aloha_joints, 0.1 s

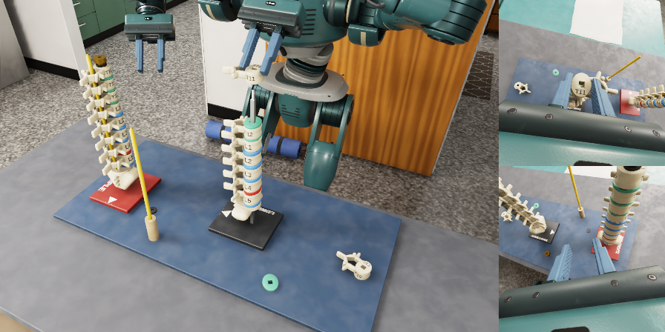R joints 111 78 -99 140 -106 56 39, 419 -203 307, 63 35 -69, 50 -87 1, 35. L joints 106 36 -78 117 -114 95 76, 496 107 402, 71 0 -70, -1 -100 -1, 30. Torso joints 382. Base. Camera 1103 405 701, -70 -36 -61, -45 89 0
[1.857, 0.631, -1.367, 2.037, -1.983, 1.650, 1.335, 0.27, 1.941, 1.370, -1.728, 2.437, -1.846, 0.980, 0.679, 0.32, 0.382, 0.000, 0.000, 0.000]

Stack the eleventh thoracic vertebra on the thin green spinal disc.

[1.838, 0.641, -1.375, 2.005, -2.008, 1.616, 1.296, 0.20, 1.941, 1.371, -1.728, 2.437, -1.845, 0.980, 0.678, 0.32, 0.382, 0.000, 0.000, 0.000]
